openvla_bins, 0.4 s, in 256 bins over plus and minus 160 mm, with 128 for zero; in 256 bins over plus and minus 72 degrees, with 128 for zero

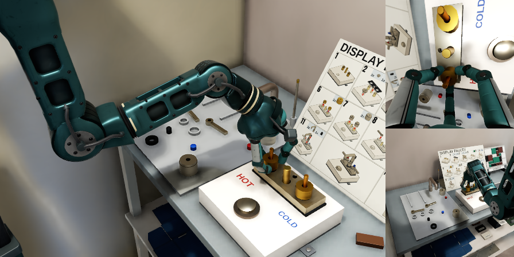R 168 69 917, 28 77 57, -96 23 15, 29, tips 0 -22 152, 18 10 152, -22 13 151. Base. Camera 693, -4 -80 -59

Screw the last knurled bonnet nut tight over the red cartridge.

128 128 128 131 189 174 25 128 130 127 127 127 127 129 127 127 128 128 128
